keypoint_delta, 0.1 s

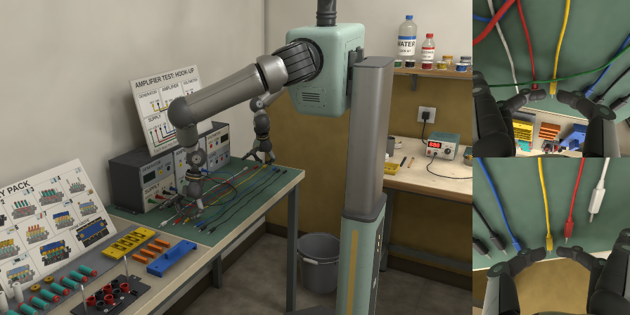R 111 790 1972, 5 96 26, -85 -9 52, 14, tips 0 -16 129, 23 102 129, 0 15 131, -23 101 131. L -207 798 1462, -19 96 -18, 89 10 -44, 14, tips 0 17 129, 23 -102 130, 0 -15 131, -23 -103 129. Base. Camera 815, -1 36 93, 100 3 0

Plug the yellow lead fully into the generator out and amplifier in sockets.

R500509499501501499494498505t500500501i500500500m500500500r500502498 L499515495503500499495499503t500500501i500499500m500500501r500500500 B500500500
